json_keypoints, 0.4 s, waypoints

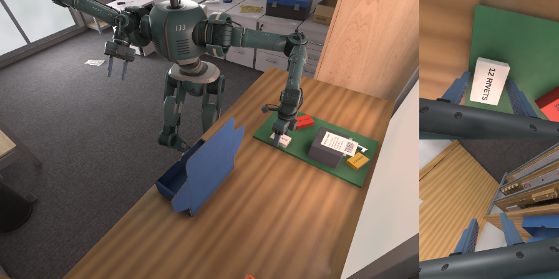R 388 -122 1080, 71 0 -70, -50 71 -50, 40. L 321 562 848, 2 0 -100, -94 35 -1, 67. Base. Camera 1039 546 1587, -62 -27 -74, -34 94 -6
{"right": {"points": [303.1, -122.0, 1164.6, 403.3, -143.1, 1095.1, 373.3, -100.4, 1065.0]}, "left": {"points": [319.6, 561.9, 967.6, 280.4, 577.6, 847.0, 362.4, 547.2, 848.2]}, "base": [0.0, 0.0, 0.000]}

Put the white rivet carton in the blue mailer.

{"right": {"points": [303.1, -122.0, 1164.6, 403.3, -143.1, 1095.2, 373.3, -100.4, 1065.1]}, "left": {"points": [319.4, 561.9, 967.6, 283.1, 576.5, 847.0, 359.5, 548.2, 848.1]}, "base": [0.1, -0.1, 0.000]}
